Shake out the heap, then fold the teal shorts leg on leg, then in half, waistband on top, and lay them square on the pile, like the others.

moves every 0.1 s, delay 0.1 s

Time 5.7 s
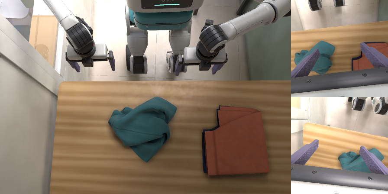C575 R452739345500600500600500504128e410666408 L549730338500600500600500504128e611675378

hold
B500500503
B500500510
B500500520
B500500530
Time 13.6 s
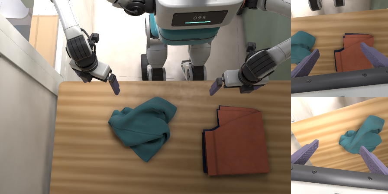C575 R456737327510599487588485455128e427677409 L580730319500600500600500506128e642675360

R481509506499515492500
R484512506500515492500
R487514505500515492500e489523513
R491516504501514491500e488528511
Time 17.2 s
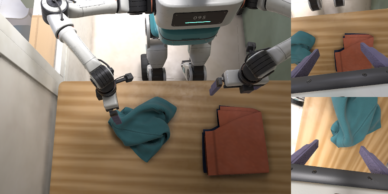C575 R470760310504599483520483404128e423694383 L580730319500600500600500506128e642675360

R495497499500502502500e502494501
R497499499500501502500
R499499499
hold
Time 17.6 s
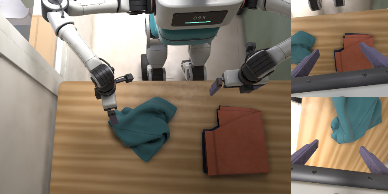C575 R468758310501599483518483403128e424692383 L580730319500600500600500506128e642675360

hold
R500507499500500500488
R501514497500500500464e497511495
R501523495e496518492
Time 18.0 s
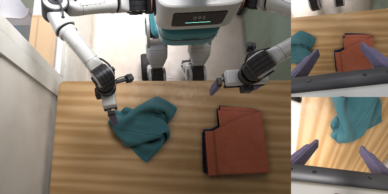C575 R468760309500599483518483403128e424694382 L580730319500600500600500506128e642675360

R501529493500500500460e497519491
R501531493500500500460e498519491
R501531493500500500464e498519492
R501531493e499518492
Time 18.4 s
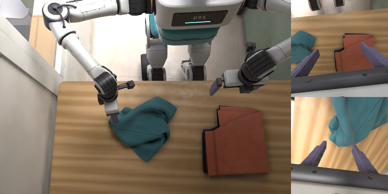C575 R469773307500599483518484403061e423702377 L580730319500600500600500506128e642675360

R501531494e500515493
R501531494
R500530494
R500524496
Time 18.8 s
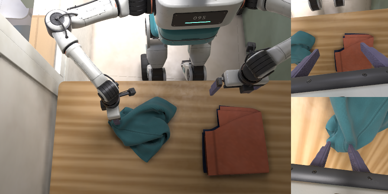C575 R469786304500599483518484403054e424707373 L580730319500600500600500506128e642675360

R500518497
R500510499
hold
hold
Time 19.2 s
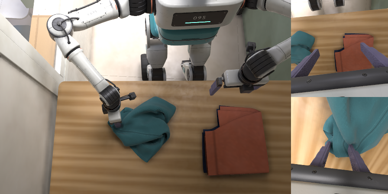C575 R469793303501599483518483403054e424708372 L580730319500600500600500506128e642675360

R500500500500500500490
hold
hold
hold
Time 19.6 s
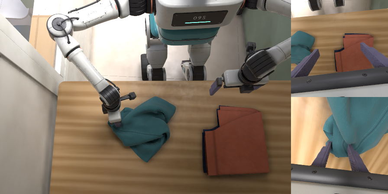C575 R469793303501599483518483403044e424708372 L580730319500600500600500506128e642675360

R500501500500500500490
R500501500500500500490
hold
hold
R500500500500500500490
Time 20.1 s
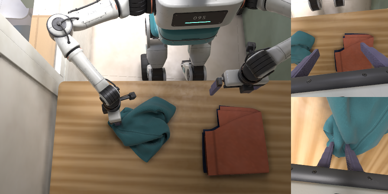C575 R469793303501599483518483403034e424708372 L580730319500600500600500506128e642675360

R500500500500500500490
hold
hold
R500501499500500500490
R500501499500500500490
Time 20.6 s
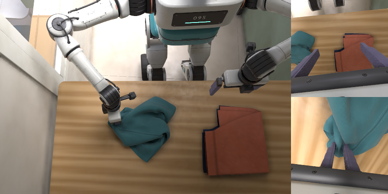C575 R469793303501599483518483403025e424708372 L580730319500600500600500506128e642675360

R500501500500500500503
hold
R500501500500500500493
R500500500500500500492
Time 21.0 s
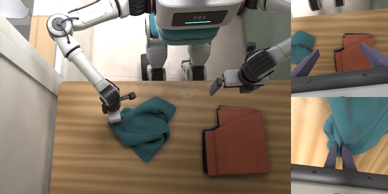C575 R469793303501599483518483403018e424708372 L580730319500600500600500506128e642675360

hold
hold
hold
hold
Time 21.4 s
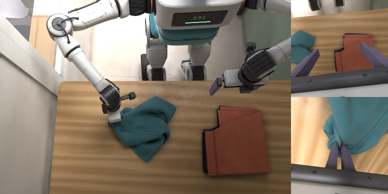C575 R469793303501599483518483403007e424708372 L580730319500600500600500506128e642675360

R500501500500501500495
hold
R500501500500500500500
hold
hold
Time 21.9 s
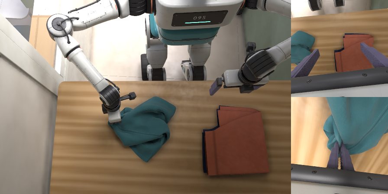C575 R469793303500598483518483403004e424708372 L580730319500600500600500506128e642675360

hold
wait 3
R501491500499500500500
R502480499498500500500
R503469498497501499500
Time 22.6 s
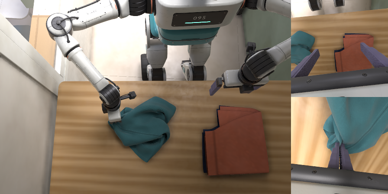C575 R469789303501598481518481403003e423708374 L580730319500600500600500506128e642675360

R503460498496501499500
R504456499496501500500
R504456499496501500500
R504456498495501500500
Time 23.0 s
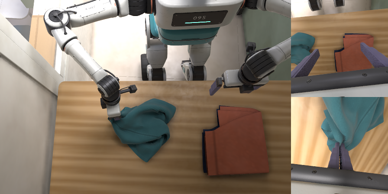C575 R471770302501597475516475404003e422705377 L580730319500600500600500506128e642675360

R505456498495500499500
R506456497494501499500
R506456497493501499500e501487505
R506456497492501499500
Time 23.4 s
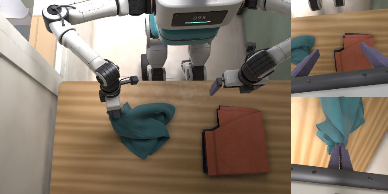C575 R473751301502594466515466407003e422701379 L580730319500600500600500506128e642675360

R506456497492501499500
R507456497492501499500
R508455496492501499500
R508455497492501499500
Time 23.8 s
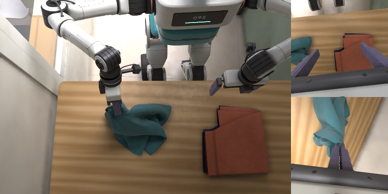C575 R476732300502589455513455412003e424696380 L580730319500600500600500506128e642675360

R508456497492501499500e505485502
R508456496492501499500e506483502
R508455496492501499500e507483501
R509455497491501499500
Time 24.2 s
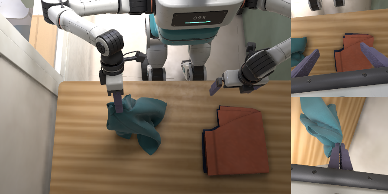C575 R480713298503583445511445417003e426689380 L580730319500600500600500506128e642675360

R509456497491501499500
R509456496492501499500
R510456496492501499500
R510455497491501499500
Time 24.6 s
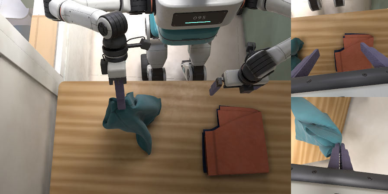C575 R484694297503576435509436424003e431682379 L580730319500600500600500506128e642675360

R510455497491501499500e512481502
R511455496492501499500e513480502
R511456496492501499500e514482500
R509465497493501499500e511487500
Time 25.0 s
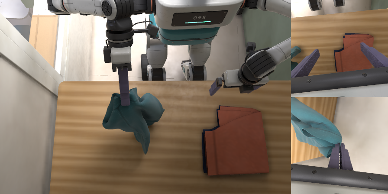C575 R488674295503568427507427432003e437673379 L580730319500600500600500506128e642675360

R506475498494501499500e507491501
R503486499
hold
hold
